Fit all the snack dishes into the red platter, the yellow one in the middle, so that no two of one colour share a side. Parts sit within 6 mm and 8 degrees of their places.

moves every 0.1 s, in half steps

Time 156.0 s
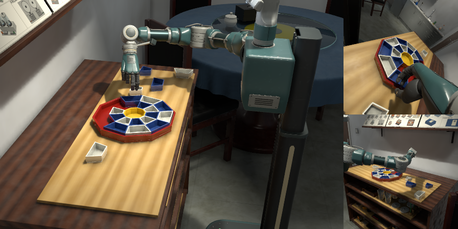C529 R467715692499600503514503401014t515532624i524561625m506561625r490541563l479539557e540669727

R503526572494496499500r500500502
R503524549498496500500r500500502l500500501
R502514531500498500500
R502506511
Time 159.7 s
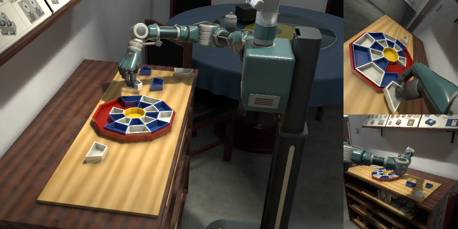C529 R465710686502600501459502409000t515539624i523553625m507553625r490542556l479541551e549668733

R496498457500538502500
R496498455500538500500e502492502
R494498454500540500500
R494498454500540500500
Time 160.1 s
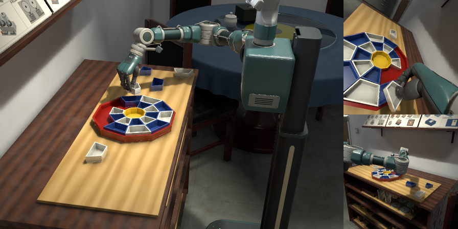C529 R464710678502600501438502422000t515539624i523553625m507553625r490543556l478542551e549667733

R496500455500538500500
R496504455500538500500
R496510458500536500500
R496514465500530500500
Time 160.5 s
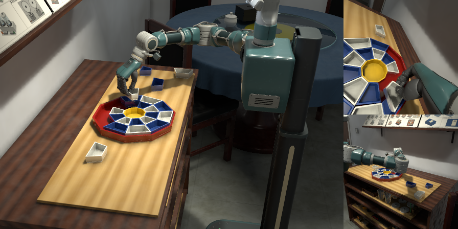C529 R463711669502600501418502442000t515539624i523553625m507553625r490543556l478542551e546668731

R499514475500520500500
R501508484500512500500
R502502490500506500500
hold
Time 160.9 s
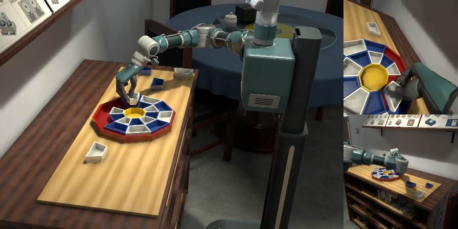C529 R462714664502600500411502454000t515539624i523553625m507553625r490543556l478542551e544669730

hold
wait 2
R500506498500502498500
R498516500
R498520498498502498500
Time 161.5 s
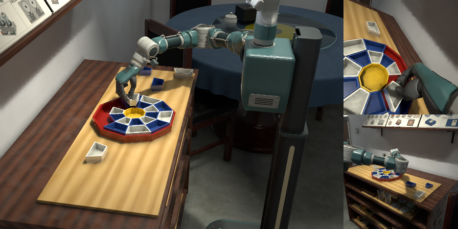C529 R462715664503600501411503455000t515539624i523553625m507553625r490543556l478542551e544670729

R500518498
R503518496500500500500
R503520496
R502520498
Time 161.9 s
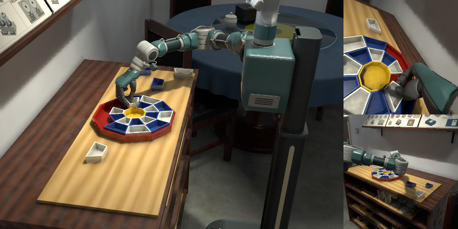C529 R462720664504600500411503455000t515539624i523553625m507553625r490543556l478542551e544672729

R502520498
R504516499e504500503
R505510497500498500500
R504504499
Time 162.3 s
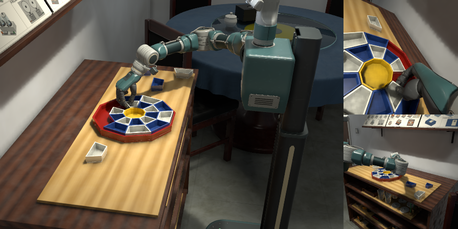C529 R462723664504600500411503455000t515539624i523553625m507553625r490543556l478542551e545672729

R502504498
hold
hold
Rt501514495i499493497m499494497
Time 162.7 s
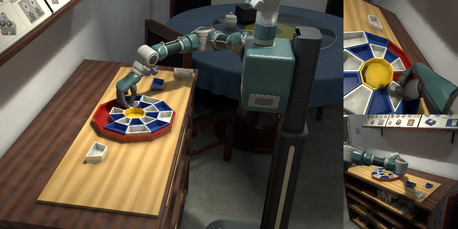C529 R462724664504600500411504455000t515539624i523553625m507553625r490543556l478542551e545672729

R503498496t500505498i500498499m500498499
R503496496t500499500i500501500m500501500
R502494498t500499500i499501500m500501500
R502486498t500498500i499502500m500502500
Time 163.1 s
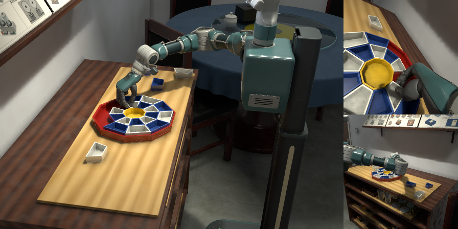C529 R462723664504600500411504454002t515537624i523554626m507554625r490543556l478542551e545672729

R502478500t500498500i500502500m500502500
R502464511500504500500t500495500i500507500m500506500r500499501l500499501
R505454529502506500500t500496500r501497503
R508460556502512502500i501504500r500498506l500499504
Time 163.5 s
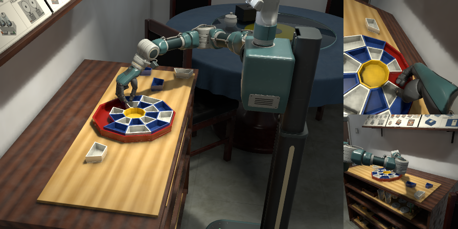C529 R463717668504600500410503457011t515533624i523560626m507559625r490541557l478541551e546669731

R510476579500516500500m499502500l501499504
R509488595500518500500i501500500r500500503l501499506
R508494599500520502500r500500502
R510500600500520502500r500500502l500499504
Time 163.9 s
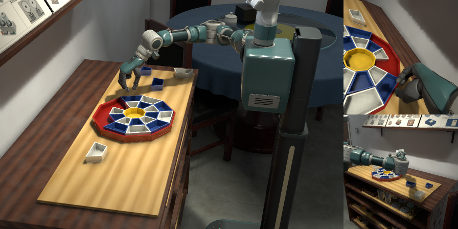C529 R464713687503600499405503469013t515533624i524561626m506561625r490540562l479539557e557666737

R510500600500520500500r500500502l500500502e551480522
R510498600502520500500r500500502e542484516
R510496598502520502500r500500502e542488514
R512500598502520500500r500500502
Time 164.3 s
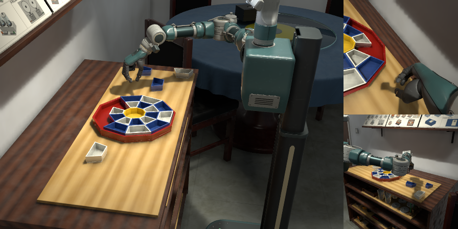C529 R466713709502600499401502483013t515532624i524561626m506561625r490540565l478539559e567663741

R510498600502520500500
R510498600500520502500
R510498600500520502500
R510500598502520500500
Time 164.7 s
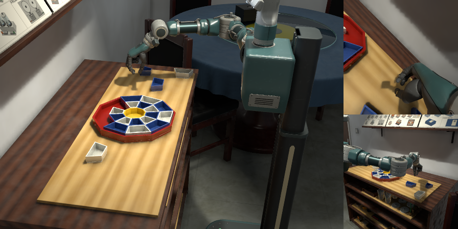C529 R468713731501600499400501498014t515532624i524561626m506561625r490540566l478539559e573662742

R510500598502520500500
R510506600502520502500
R510514598502520502500
R510522589502518500500
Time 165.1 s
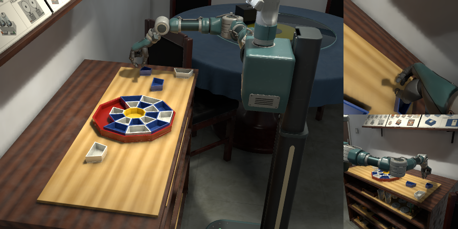C529 R470715753501600499401501513014t515532624i524561626m506561625r490540566l478539559e576662743

R506526574502516500500e490502498
R505522552502512500500
R505512529
R504506511502502500500
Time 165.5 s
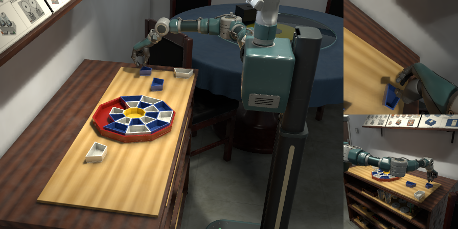C529 R471720765501600500402501521014t515532624i524561626m506561625r490540566l478539559e574662742

hold
hold
hold
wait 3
R501496496
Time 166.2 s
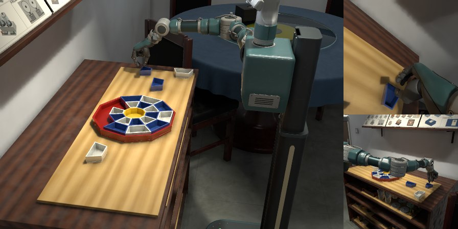C529 R471720766500600501402500522014t515532624i524561626m506561625r490540566l478539559e574662742

hold
hold
hold
R503504496
R505510497498502502500
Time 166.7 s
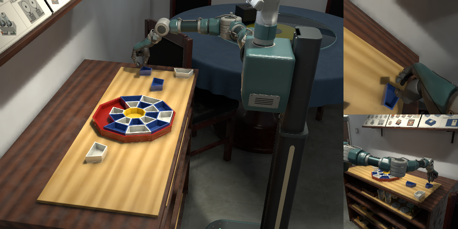C529 R471720766500600501402500522014t515532624i524561626m506561625r490540566l478539559e574662742

R505516497
R505518497
R505518497
R503516496t500502501i500497500m500498501
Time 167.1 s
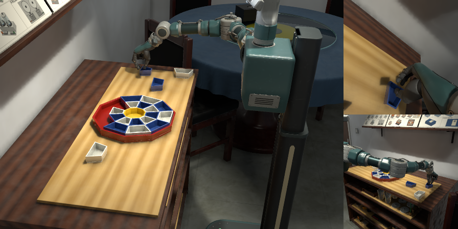C529 R471724766500600499403500523014t515532624i524561626m506561625r490540566l478539559e575663742

R501510496t500504501i500494500m500496501
R500506498t500505500m500496500
R502502498t500506500i500494500m500494500
Rt500506500i500494500m500494500
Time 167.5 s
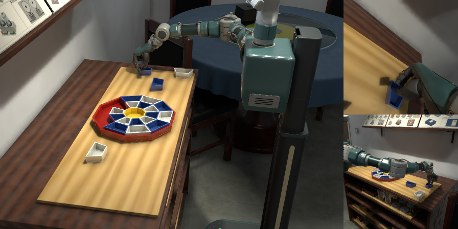C529 R471726766500600499403500523005t515536625i524556626m506557626r490540566l478539559e574664742

Rt500505500m500495500
Rt500504498i499496498m500498498
Rt501512495i498493497m500496497r500500498l501500499
R502498498t502520491i497491495m499493495r500500497l501500497
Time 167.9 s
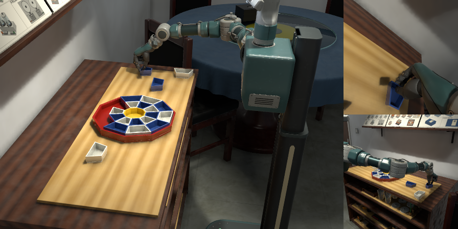C529 R471727766500600499403500523000t515538625i524553626m506554625r490540566l479539559e574664742

R501486496t502521491i497490496m499491495
R501472496r500500497
R501452494r500500497l500500498
R501438486500502500500l501500498
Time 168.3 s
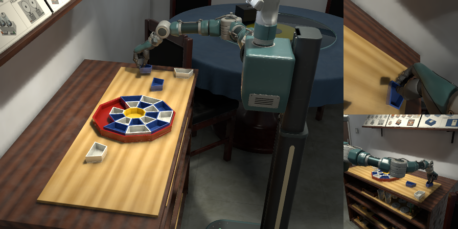C529 R471721765500600500403500523000t515540624i524553626m506554625r490540562l479539556e575663742

R497436463500506500500m500491496r500500497l500501498
R492444435500510500500l500501498
R486466412500512498500i498489495r500501497l500500498
R483484397500516498500l500501498
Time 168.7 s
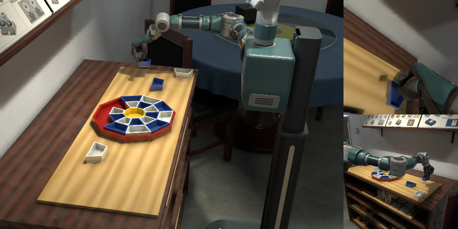C529 R470711756500600500404500528000t515540624i524553626m506554625r490540559l479540554e576660743

R482496391500516500500
R484498391498516500500e467502494
R484498391498518498500t503520492i497491496r500501499l500501499
R484496391500518498500
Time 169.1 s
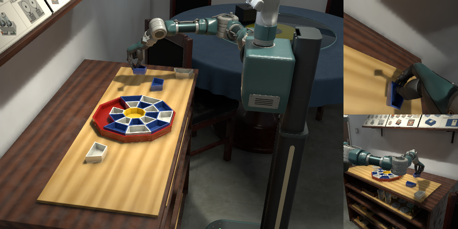C529 R465710731501600499409501541000t515540624i525552625m506554625r490541557l478541552e569661741

R482498391500516500500
R482498391498516500500r499501499
R484498391498518500500
R484498391500518498500
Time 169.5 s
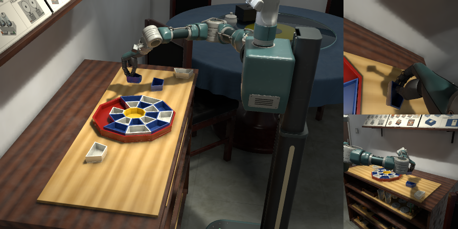C529 R461710708501600499415501552000t515540624i525552625m506554625r490542556l478542551e555665736

R484498391500516498500e421510457
R482500391500516500500
R484502391498516500500
R485506393498516498500
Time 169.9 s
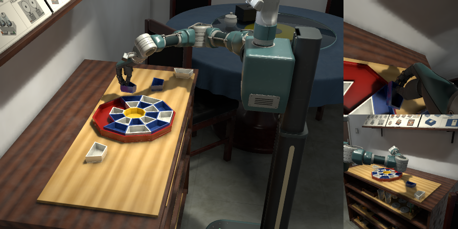C529 R457710684501600498422502562000t515540624i525552625m506554625r490542556l478542551e538668726

R485510404500516498500
R487514416500514500500e444510443
R491512439500508500500
R497506463500504500500
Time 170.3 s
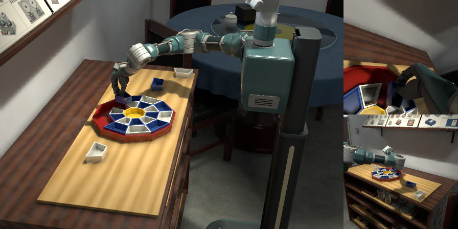C529 R454713667501600498428502570000t515540624i525552625m506554625r490542556l478542551e526671714

R499502484t504520492r500501499
R501500494
hold
hold
hold
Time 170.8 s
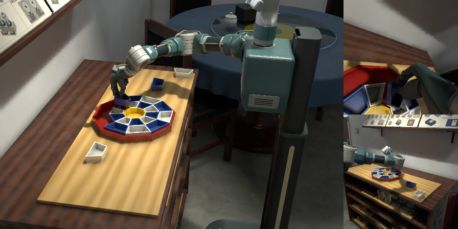C529 R454714665501600498429502570000t515539624i525552625m506554625r490543556l478542551e525671712

hold
hold
R502500498
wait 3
R498500498502506500500
R496504499504510499500
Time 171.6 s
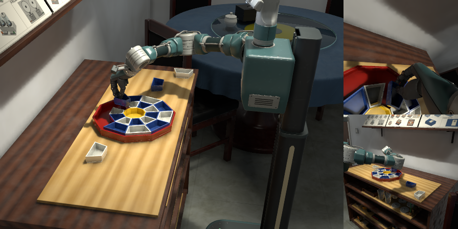C529 R453714665501600499431502572000t515539624i525552625m506554625r490543556l478542551e524671712

R496508497504510499500
R496512497504510499500
R498516498
R500516498
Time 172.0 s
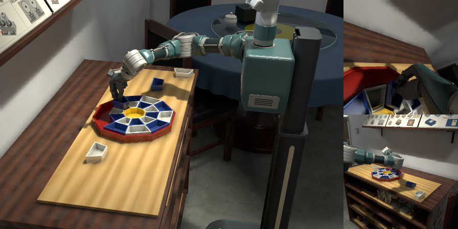C529 R453717665502600501435501576000t515539624i525552625m506554625r490543556l478542551e522672709

R502518498
R503520496
R503522496
R503520496
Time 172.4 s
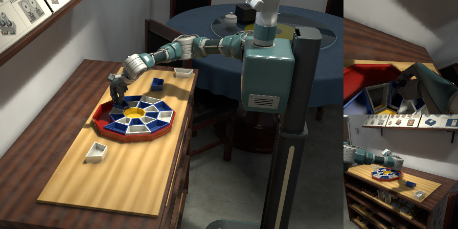C529 R453722665502600501435501576000t515539624i525552625m506554625r490543556l478542551e523675709

R503514494
R503510494
R503506494
hold
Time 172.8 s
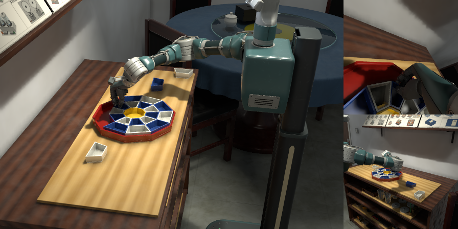C529 R453724665502600501435501576000t515539624i525552625m506554625r490543556l478542551e523676708

hold
R502500498
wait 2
R502498498t502510497i498495498m500495498
Rt499500500i500499500m500499500
R502496498t500499500i500501500m500501500
R503494496t500499500i500502500m500502500
R503488496t500499499i500502499m500503499
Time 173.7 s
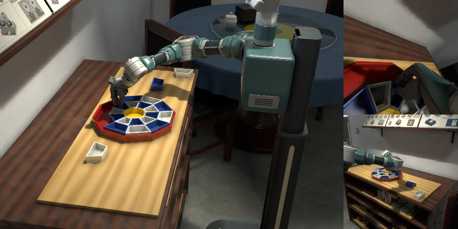C529 R453724665502600501435501576002t515537625i525554626m507555626r490543556l478542551e523676708

R502478498t500498500i500503500m500503500
R506462509500498500500t500495500i500507500m500505500r500499504l501498502e504480513
R516452521500494500500r500499503l500499503e515472529
R530458544500486500500i499504500r500498507l501498505e539476554
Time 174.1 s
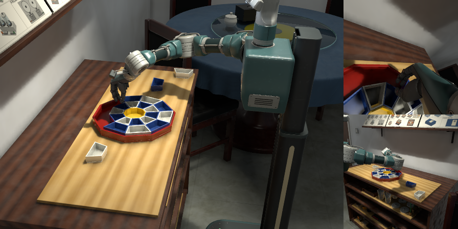C529 R455717667502600501433501574011t515533624i525560625m507560625r490542558l478541553e524672711

R544472567500480500500r500499504l500499504e562478573
R552486581500476500500
R555496586500474502500r500500502l500500502
R557500586500472502500r500500502
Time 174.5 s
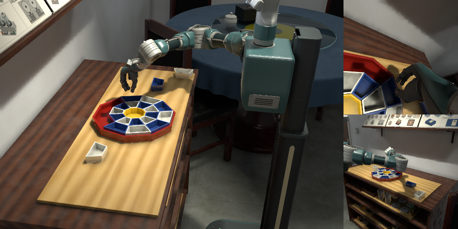C529 R465713683501600501422500562014t515532624i524561625m507561625r490541563l478540557e541669728

R557498586500472500500r500500502l500500502
R555498586500472500500r500500502
R555498586500472500500r500500502l501500501
R557500586500474500500
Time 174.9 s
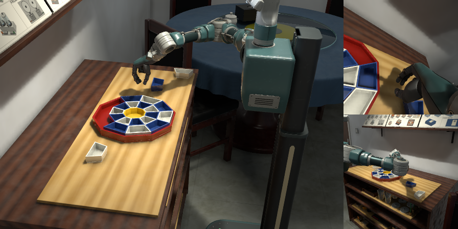C529 R475713700501600501411500546014t515532624i524561625m507561625r490541565l478540559e566664740

R555500586500474500500
R555498588500474500500l500499501
R555498588500472500500
R557500586500472500500
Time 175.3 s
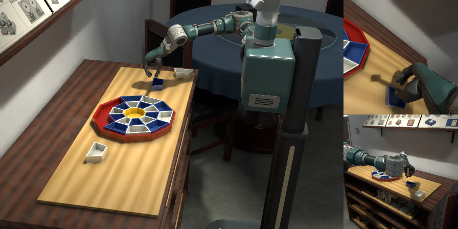C529 R488713722501600501403501525014t515532624i524561625m507561625r490541566l479539560e590656744

R557500586500474502500
R557498588500474502500
R555500588500472500500
R555508586500472500500e544488492
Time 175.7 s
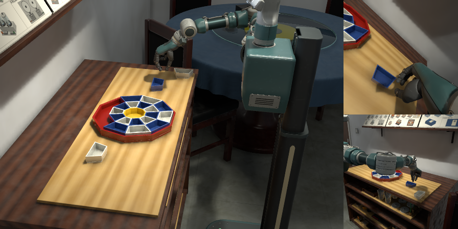C529 R500713741500600500400500506014t515532624i524561625m507561625r490541566l478539560e605649742

R554516583500472500500e534496492
R549522576500474500500e517496495
R545528565500478500500e504496499
R532522547500484500500e502504500
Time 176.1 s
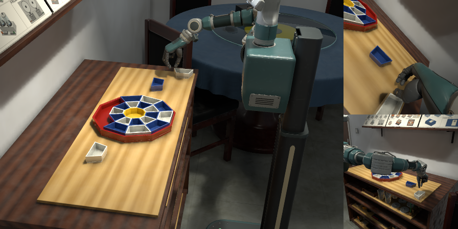C529 R510717756500600500401500489014t515532624i524561625m507561625r490541566l478539560e610648741

R520512526500490500500
R507504507
hold
hold
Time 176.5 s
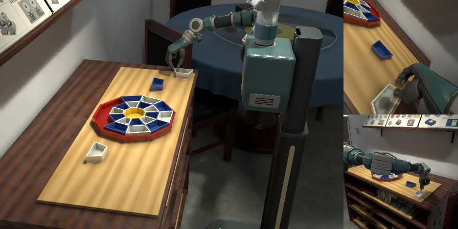C529 R513720762500600500401499483014t515532624i524561625m507561625r490541566l478539560e610648741

R502498498
R502498498
hold
hold
R503504494
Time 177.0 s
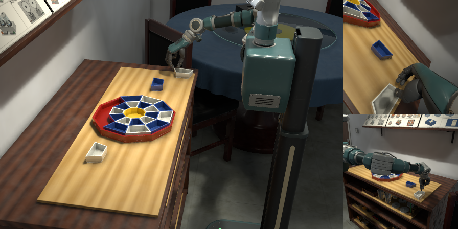C529 R513720762500600500401500483014t515532624i524561625m507561625r490541566l478539560e610648741

R503510494
R505516495
R503520494502500498500
R503520494
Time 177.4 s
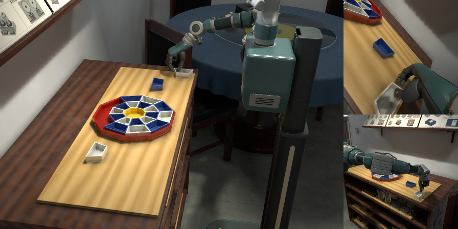C529 R514724761500600500401501483014t515532624i524561625m507561625r490541566l478539560e610648741

R501518496t500503500i500498500m500497500
R502512498t500505500i500495500m500495500
R500506498t500505500m500495500
Rt500505500i500495500m500495500
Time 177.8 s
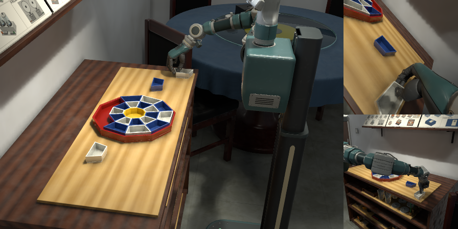C529 R514726761501600500401501483005t515537624i524557625m507556625r490541566l478539560e609649741

Rt500505500i500495500m500495500
Rt500505500i500495500m500495500
Rt500503499i499498499m499498499
Rt501511496i498496498m499495497r500500498l501501498
